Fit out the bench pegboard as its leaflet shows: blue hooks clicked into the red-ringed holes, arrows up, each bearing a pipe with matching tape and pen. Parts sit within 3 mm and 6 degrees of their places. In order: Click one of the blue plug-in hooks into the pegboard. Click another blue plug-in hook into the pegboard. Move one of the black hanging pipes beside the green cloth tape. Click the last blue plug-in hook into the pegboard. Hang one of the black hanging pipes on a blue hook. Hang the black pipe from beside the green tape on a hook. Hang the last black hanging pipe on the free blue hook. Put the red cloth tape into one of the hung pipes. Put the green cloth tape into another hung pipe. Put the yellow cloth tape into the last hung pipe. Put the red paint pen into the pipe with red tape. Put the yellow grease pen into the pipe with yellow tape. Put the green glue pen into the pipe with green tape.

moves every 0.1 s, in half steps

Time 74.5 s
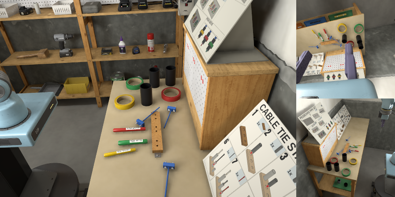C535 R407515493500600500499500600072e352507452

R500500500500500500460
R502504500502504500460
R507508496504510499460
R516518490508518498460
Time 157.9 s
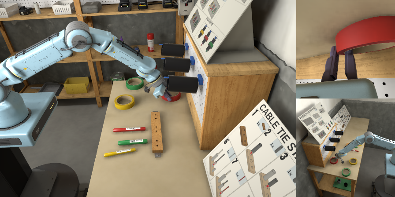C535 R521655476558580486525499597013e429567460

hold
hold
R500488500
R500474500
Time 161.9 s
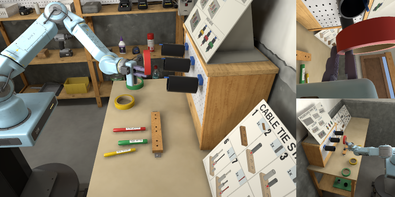C535 R495604449584496446504401513012e394559511

R540510497466504514500
R549508497462504515500
R533506501475502510500
hold
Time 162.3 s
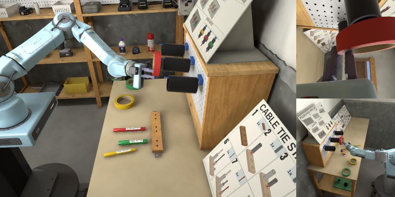C535 R502605449584492446513407533012e399571514

hold
R500500500500500500500
R502502500
R512506497
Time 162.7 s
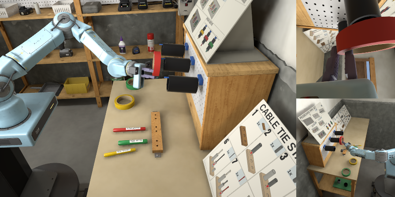C535 R503605449584492446513407533012e399571514

R524510497500502500500
R538512498
R545510500500500502500
R549508501
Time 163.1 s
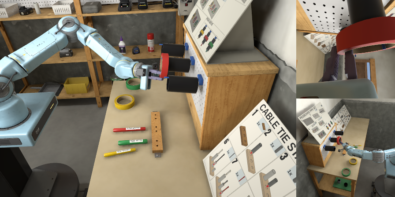C535 R511607448583492445514407533012e404575512

R548506504
R548508502
R543508501
R529506502
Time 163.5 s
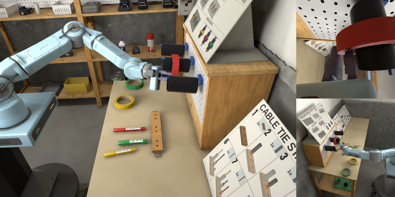C535 R521609449583493445514407533012e410580507

R517500502
R509500502
R504504501
R500504500
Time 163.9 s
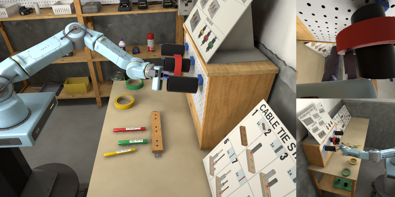C535 R523610449583493445514407533012e411582506

R500504500500500500514
hold
R500502500
R500502500500500500500
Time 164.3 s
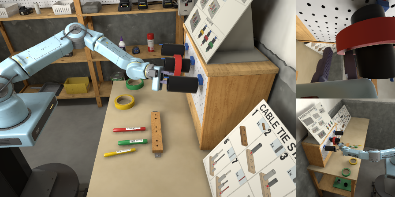C535 R523609449583492445513407533026e411582506

hold
R500500500
R500498500
hold
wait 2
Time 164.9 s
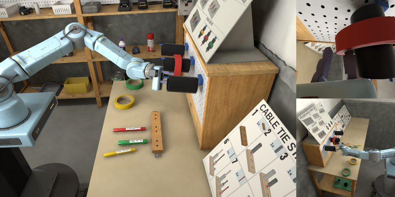C535 R523609449583492445513407533026e411582506

hold
R486500509
R471502519
R454504533
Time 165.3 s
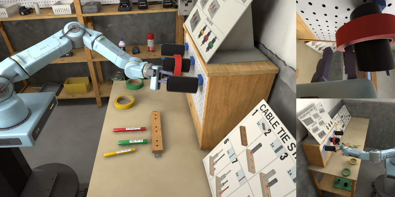C535 R519609451583493445513407533026e409581509

R444508541506500499500
R438514555528496498500
R439522565549494499500
R442528570563496498500
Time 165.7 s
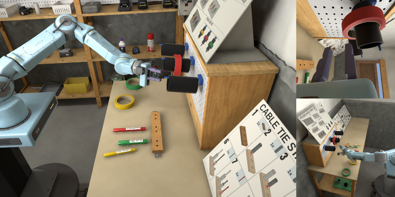C535 R507613463585502447512402515026e398572515

R444530572567498497500
R445532576567500499500
R444534580564504500500
R445536584564508502500
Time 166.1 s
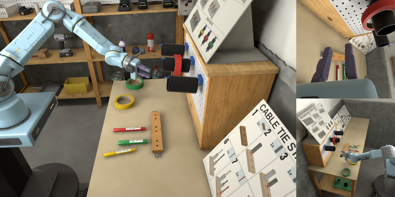C535 R495619479585526454511406467026e388556513

R445538584564510504500
R448538581562514505500
R448540581561516507500
R449542583563520507500
